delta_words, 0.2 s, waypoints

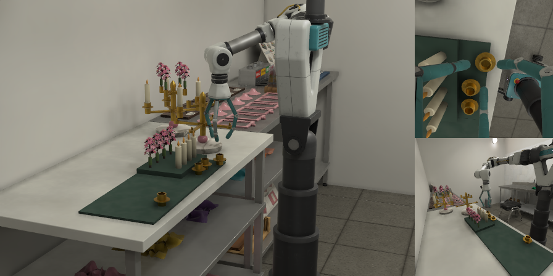R 45 614 2289, 0 100 0, 71 0 -70, 50, tips 0 -32 199, 27 15 199, -27 16 199. Base. Camera 728, 0 26 97, 100 0 0

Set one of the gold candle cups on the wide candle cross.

R right 2 down 41 near 7 ccw 6 close 1t500500500i500500500m500500500 B500500500
